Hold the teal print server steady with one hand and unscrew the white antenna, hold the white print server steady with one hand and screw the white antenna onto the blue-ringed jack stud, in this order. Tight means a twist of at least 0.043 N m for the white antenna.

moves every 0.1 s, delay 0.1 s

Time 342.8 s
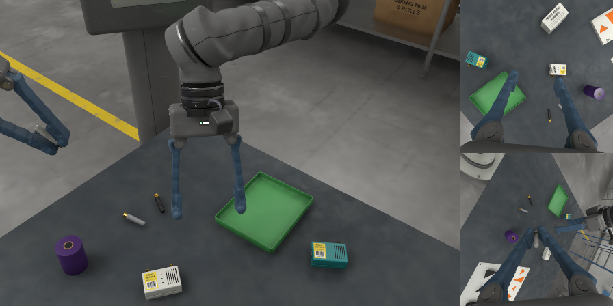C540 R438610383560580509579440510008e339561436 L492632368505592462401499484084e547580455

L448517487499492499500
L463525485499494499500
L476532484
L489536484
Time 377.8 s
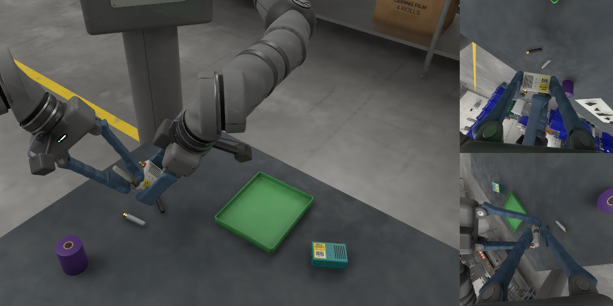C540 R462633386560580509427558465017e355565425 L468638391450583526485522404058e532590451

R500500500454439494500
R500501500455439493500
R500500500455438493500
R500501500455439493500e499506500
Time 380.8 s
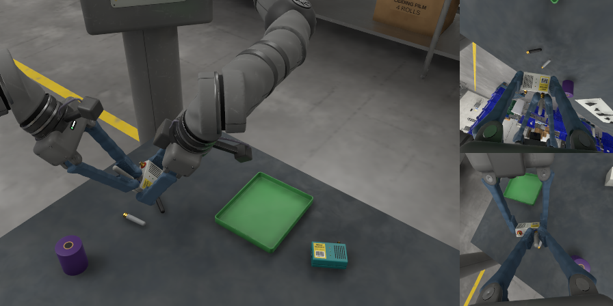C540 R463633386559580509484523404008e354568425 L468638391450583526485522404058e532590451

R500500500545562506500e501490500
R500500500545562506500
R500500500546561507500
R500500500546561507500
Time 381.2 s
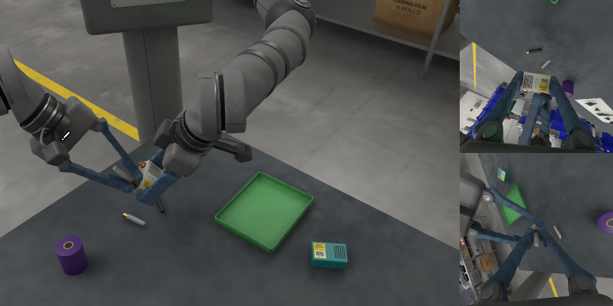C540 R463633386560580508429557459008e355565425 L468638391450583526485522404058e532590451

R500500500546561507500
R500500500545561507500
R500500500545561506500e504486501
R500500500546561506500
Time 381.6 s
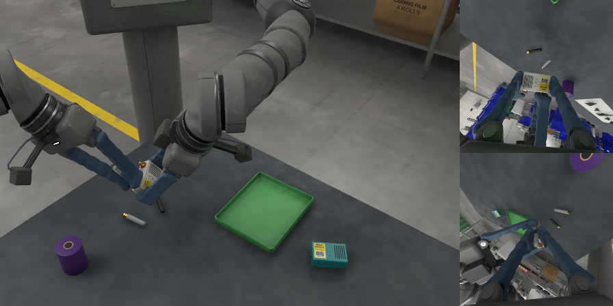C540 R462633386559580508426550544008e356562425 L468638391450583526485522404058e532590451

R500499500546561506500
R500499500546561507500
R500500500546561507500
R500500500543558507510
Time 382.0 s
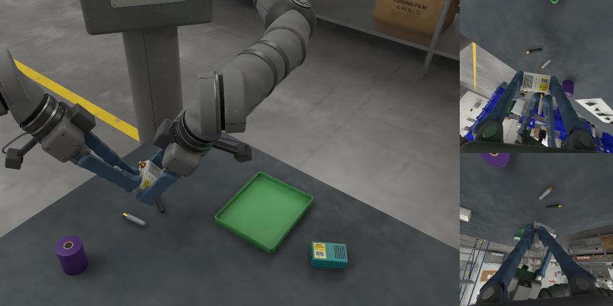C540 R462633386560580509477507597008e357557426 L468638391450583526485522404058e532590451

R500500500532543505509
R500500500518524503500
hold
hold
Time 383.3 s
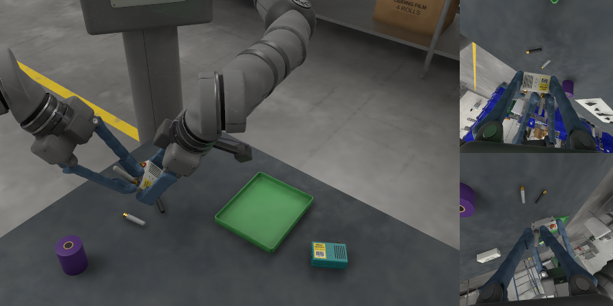C540 R463633386559580508523473594017e359553426 L468638391450583526485522404058e532590451

R500500500455440493500
R500500500455439493500
R500500500454439494500
R500500500454439494500e496510500
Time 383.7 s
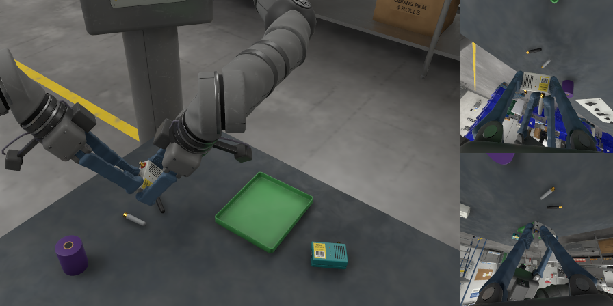C540 R463633386560580509457522587017e357559425 L468638391450583526485522404058e532590451

R500500500454439493500e496509500
R500500500455439493500
R500501500455439493500
R500500500455439494500
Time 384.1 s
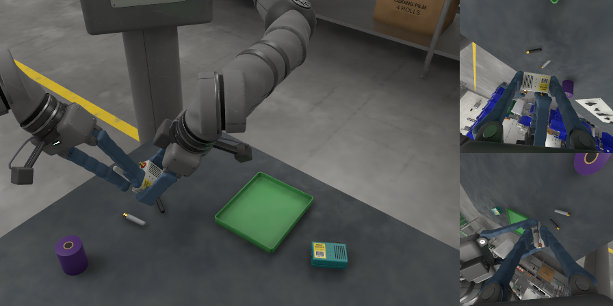C540 R463633386560580509420557519017e356562425 L468638391450583526485522404058e532590451

R500500500454439493500
R500500500454439493500
R500500500455439493500
R500500500455439494500
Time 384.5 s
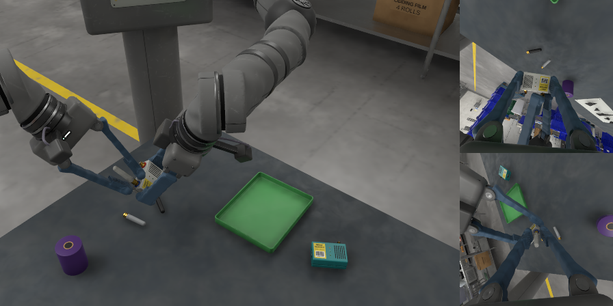C540 R463633386560580509442550436017e355566425 L468638391450583526485522404058e532590451

R500500500454439494500e499505500
R500500500454439493500e498505500
R500500500454439493500e498505501
R500500500455439493500e499506500
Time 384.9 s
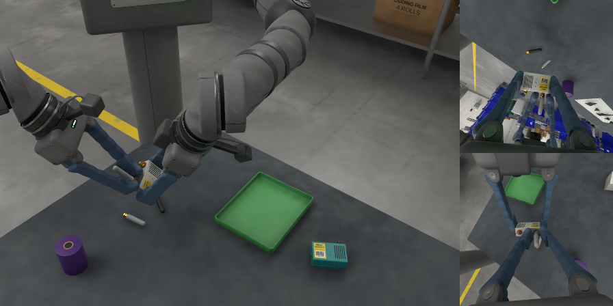C540 R463633386559580508505506400017e354569425 L468638391450583526485522404058e532590451

R500500500455439494500
R500500500455439494500
R500500500454439494500
R500500500455439493500
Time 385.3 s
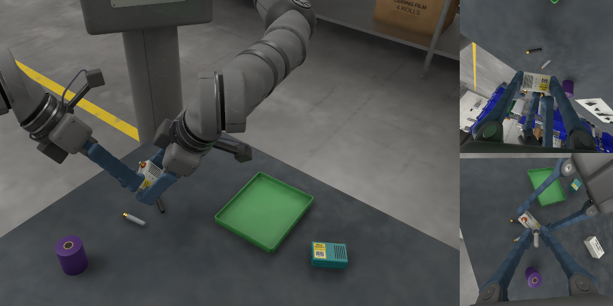C540 R463633386559580508565458436017e354571425 L468638391450583526485522404058e532590451

R500500500457442494483
R500500500469457496500
R500500500482475498500
R500500500493490499500
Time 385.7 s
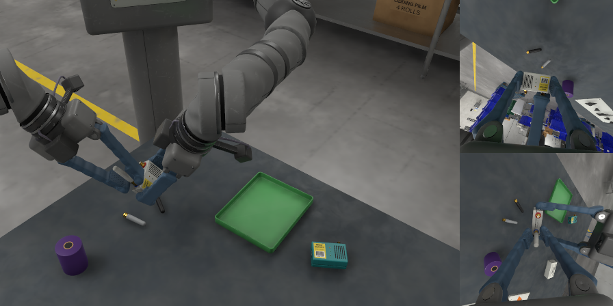C540 R462633386559580508580440506017e354573425 L468638391450583526485522404058e532590451

hold
R500500500
hold
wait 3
R500500500515520502500
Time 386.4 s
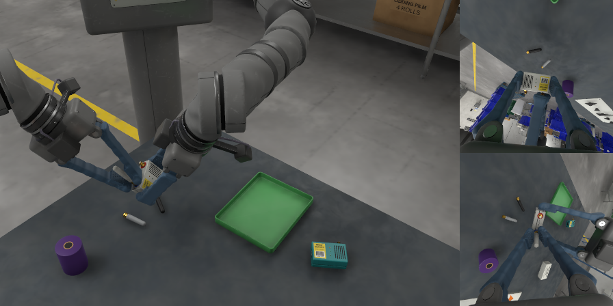C540 R463633386559580509579440512008e354573425 L468638391450583526485522404058e532590451

R500500500529540504500e500494500
R500500500541556506500e501492500
R500500500545560506500e501492500
R500500500546561506500
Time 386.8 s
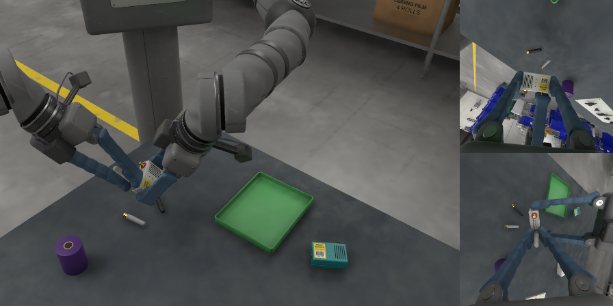C540 R463633386559580508578445470008e354572425 L468638391450583526485522404058e532590451

R500500500546562506500
R500500500546562507500
R500500500546562507500
R500500500546562507500
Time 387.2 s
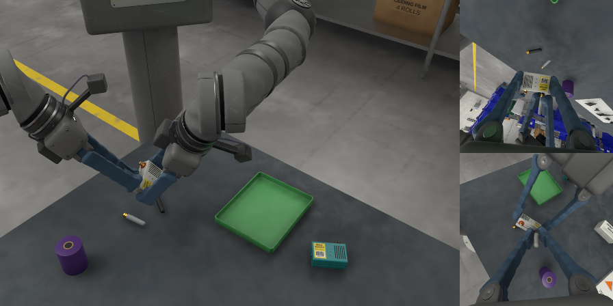C540 R463633386560580509534484407008e354570425 L468638391451583526485522404058e532590451

R500500500546562507500e501491500
R500500500546562507500e501490500
R500500500545561507500e502489500
R500500500545562507500e502490500
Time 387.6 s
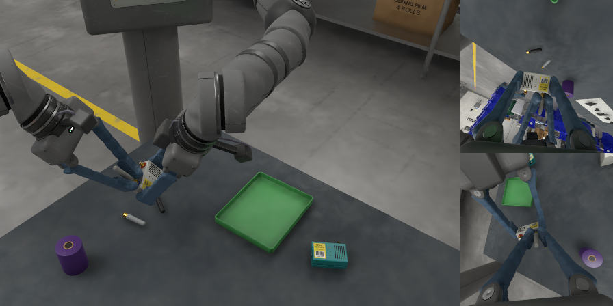C540 R463633386559580509465535413008e355568425 L468638391450583526485522404058e532590451

R500500500546562507500e502490500
R500500500546562506500e502490500
R500500500546562506500
R500500500546561507500
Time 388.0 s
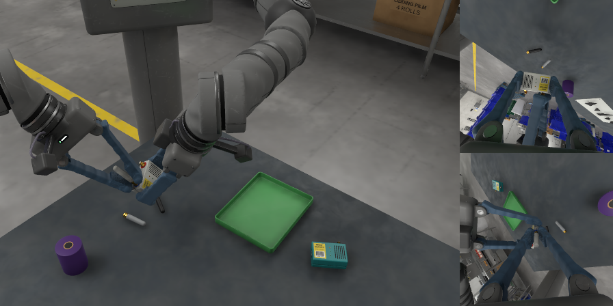C540 R463634386560580509422560483008e355565425 L468638391450583526485522404058e532590451

R500500500546561507500
R500500500546561507500
R500500500545561507500
R500500501544560507500
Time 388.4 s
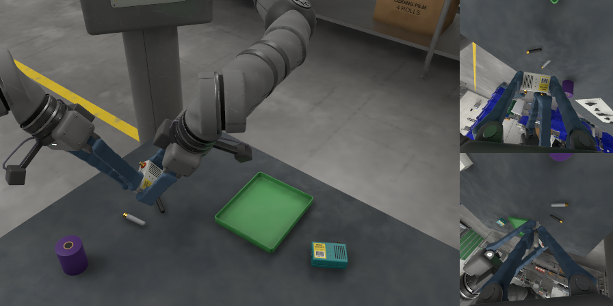C540 R463634386560580509436541565008e356561425 L468638391450583526485522404058e532590451

R500500500542557506500e506484501
R500500500539552505500
R500500500535547505500
R500499500530540504500
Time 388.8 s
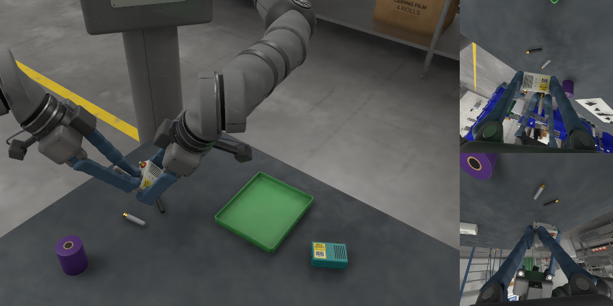C540 R463634386560580508493495600008e358557426 L468638391450583526485522404058e532590451

R500499500525533504500
R500499500520526503500
R500500500515520502500
R500500500509512501500
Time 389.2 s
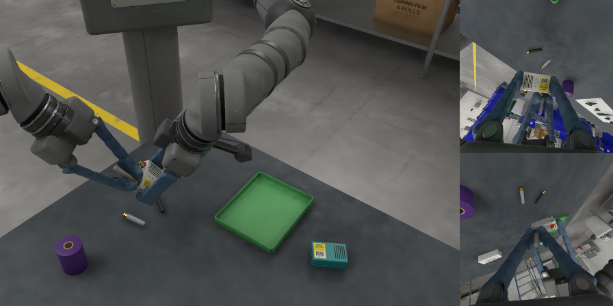C540 R463633386559580509534465588008e359553426 L468638391450583526485522404058e532590451

hold
hold
hold
R500500500500501500518
hold
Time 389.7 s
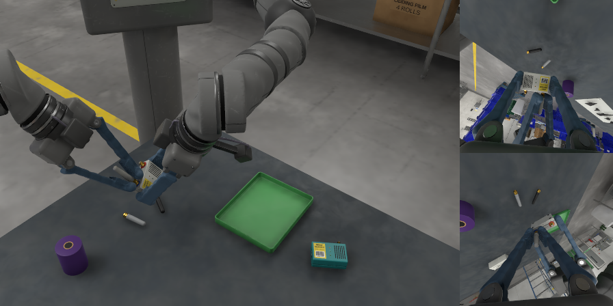C540 R463633386560580509543459581008e360552426 L468638391450583527485522404058e532590451

hold
hold
hold
hold
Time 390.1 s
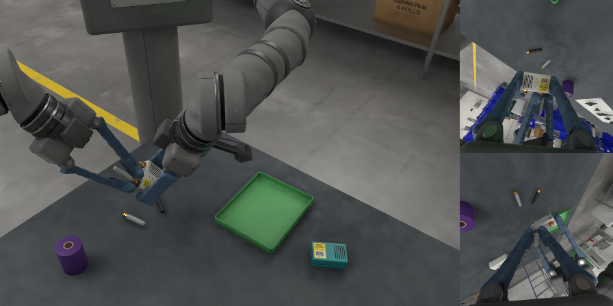C540 R463634386560580508543459580024e359552426 L468638391450583526485522404058e532590451

R500499500
R497496500
R494491499
R487483498
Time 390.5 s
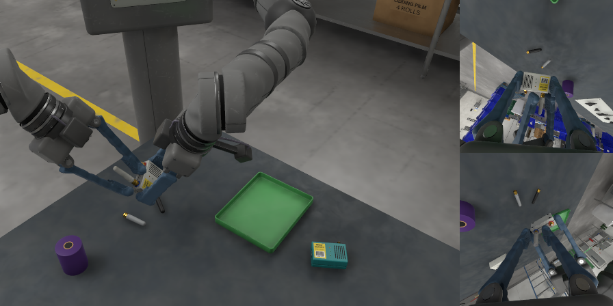C540 R462633386560580508544459580026e359552426 L468638391450583526485522404058e532590451

R480475497500499500540
R471468496500499500540 L502500497497502499500
R463463496500499500540 L504501494494505497500
R454463496500500500540 L510503489488509494500e501496500
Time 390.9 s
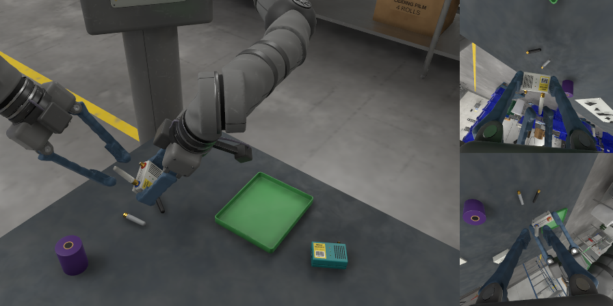C540 R455625385560580508543459581039e355549429 L468638391451583526484520403058e532590451

R447465496501500500540 L514505484482513491500
R445470496501500501531 L519507479477518489500
R448475496 L522507475475521487500
R459481497e476505516 L524508473475523484500
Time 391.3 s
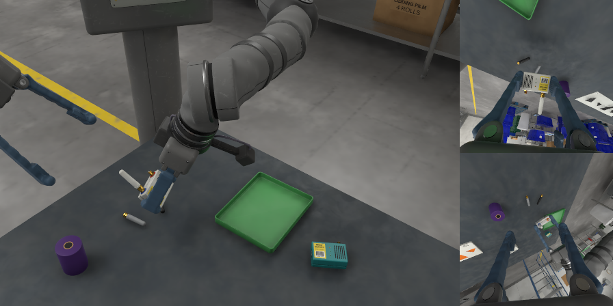C540 R438613384560580508543459580100e343546437 L473640386463592515470503405058e533588451

R471487497500500500500 L524507473475524483500
R484493498 L524507473477524481500
L524506473478525480500
L524506473480525478500
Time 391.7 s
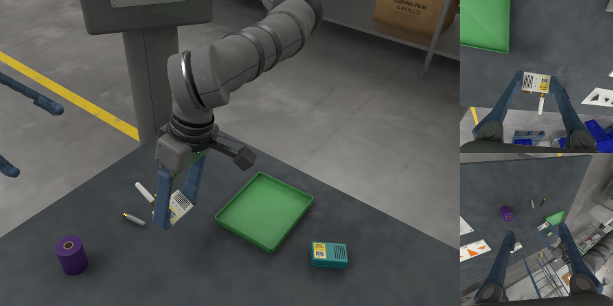C540 R429609383560580508543459580100e336548441 L481643377483598495444486418058e535585451

L524506474482525477500
L523507474484524476500
L522508476485522477500
L518515480488518480500
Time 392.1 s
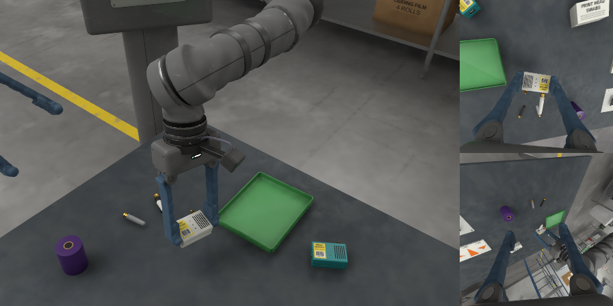C540 R428609383560580508543459580100e336548442 L489645368505597477420490441058e535581451

L514521484491514484500
L508529490495508490500
L504533495497504495500
L501530499
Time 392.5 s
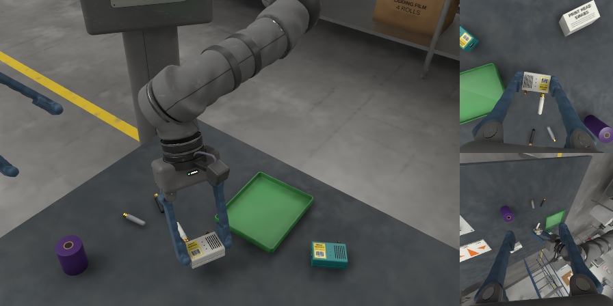C540 R428609383560580508543459580100e336548441 L493652363517592466411500455058e533583451

L501524500
L500515500
L500509500500500500525
L500504500
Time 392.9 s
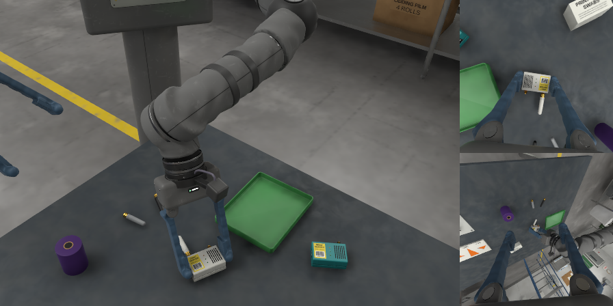C540 R428609383560580508543459580100e336548441 L493660363518592465411500455058e532588451

hold
hold
hold
hold
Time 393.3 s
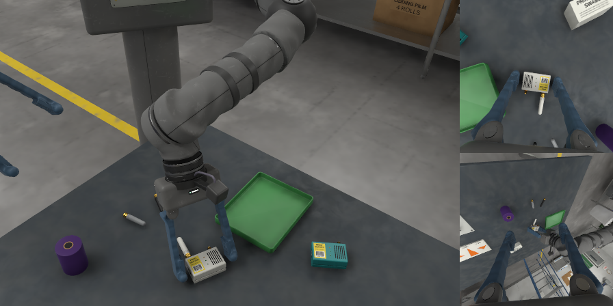C540 R428609383560580508543459580100e336548441 L493661363518592465411500455083e532589451

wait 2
L499497502
L498492503
L497483507
L496475509
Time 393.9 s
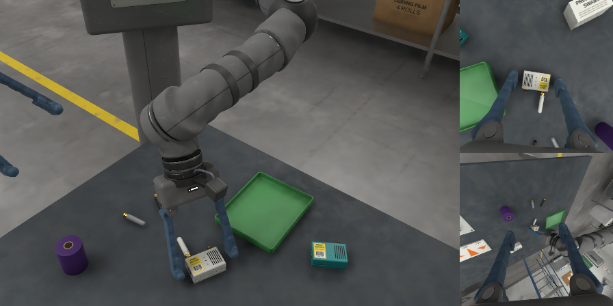C540 R428609383560580508543459580100e336548441 L493659363518592465411500455084e533588451

L494465513
L492457516501500500516
L490450519e511471501
L490447520
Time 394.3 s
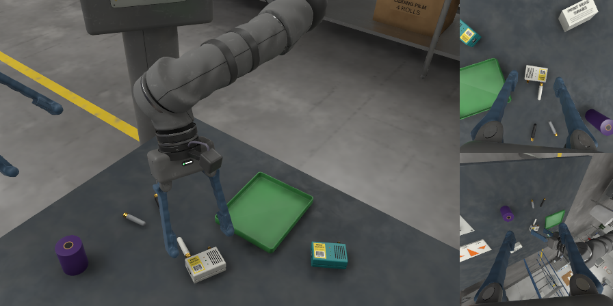C540 R428609383560580508543459580100e336548441 L491648368518592465411500455084e536582451

L490449519
L491454517
L493464514
L496475510
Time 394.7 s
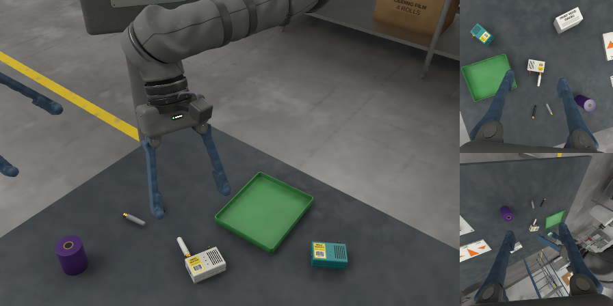C540 R428609383560580508543459580100e336548441 L488631374518592465411500455100e539572452

L497486505
hold
hold
L500500500
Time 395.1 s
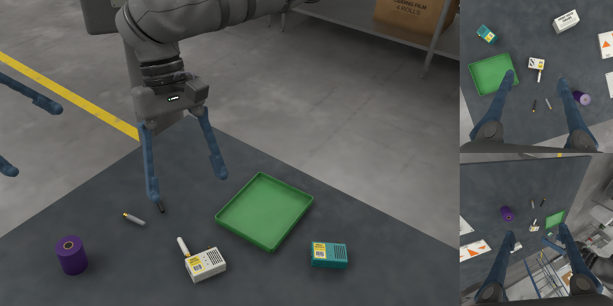C540 R428609383560580508543459580100e336548441 L487626376518592465411500455100e539567452

hold
hold
hold
hold
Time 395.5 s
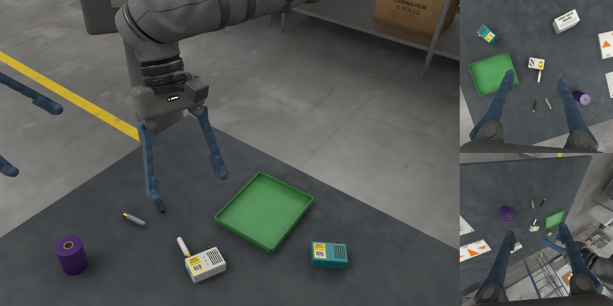C540 R428609383560580508543459580100e336548441 L487626376518592465411500455100e539567452

hold
hold
hold
